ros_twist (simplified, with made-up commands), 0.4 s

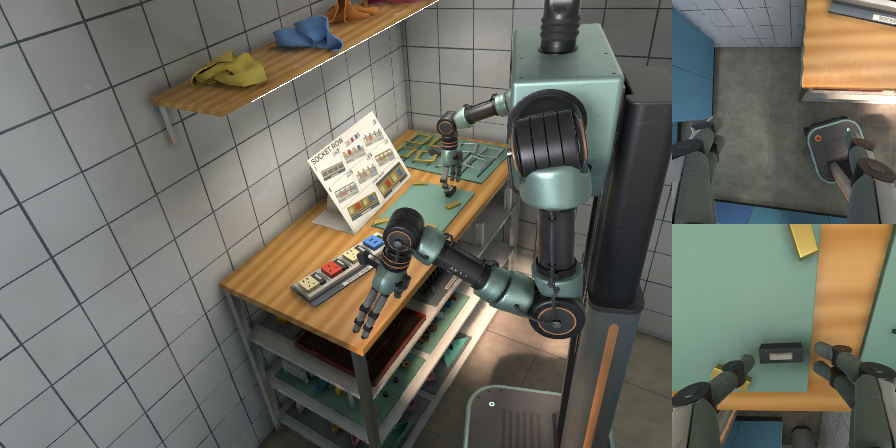R 323 -581 50, 0 0 -100, -29 -96 0, 65, tips 0 -41 146, 12 40 147, -12 40 147. L 385 247 217, 29 0 -96, -35 -93 -11, 126, tips 0 75 145, 12 -74 147, -12 -74 147. Base. Camera 134 1017 1011, 32 -77 -56, -95 -28 -15

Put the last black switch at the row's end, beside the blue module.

right_twist: {linear: {x: -0.003, y: 0.003, z: -0.041}, angular: {x: 0.00, y: 0.00, z: -0.01}}
right_gripper: {position: 0.065}
right_thumb: {thumb_x: 0.000, thumb_y: 0.000, thumb_z: 0.000}
right_index: {index_x: 0.000, index_y: 0.000, index_z: 0.000}
right_middle: {middle_x: 0.000, middle_y: 0.000, middle_z: 0.000}
left_twist: {linear: {x: 0.000, y: 0.000, z: 0.000}, angular: {x: 0.00, y: 0.00, z: 0.00}}
left_gripper: {position: 0.126}
left_thumb: {thumb_x: 0.000, thumb_y: 0.000, thumb_z: 0.000}
left_index: {index_x: 0.000, index_y: 0.000, index_z: 0.000}
left_middle: {middle_x: 0.000, middle_y: 0.000, middle_z: 0.000}
cmd_vel: {linear: {x: 0.000, y: 0.000}, angular: {z: 0.000}}
